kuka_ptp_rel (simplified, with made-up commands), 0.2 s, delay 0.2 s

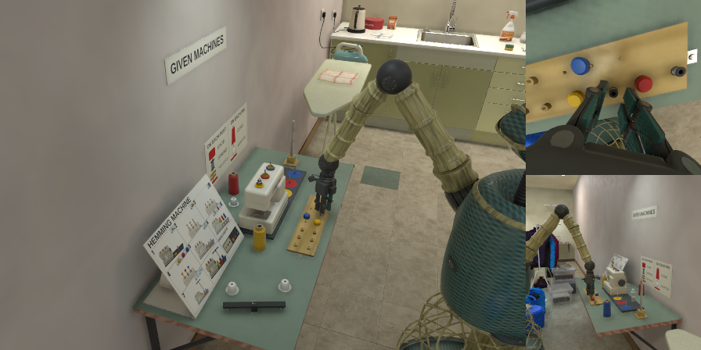R joints 147 13 -32 123 20 -22 2, 519 -526 798, 1 0 -100, -81 -59 -1, 28. Torso joints 509. Base. Camera 921 980 1933, -7 -84 -54, -100 7 2

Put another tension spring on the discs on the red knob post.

PTP_REL {A1 -1.48, A2 1.29, A3 0.78, A4 -0.21, A5 0.14, A6 1.82, A7 -0.22}
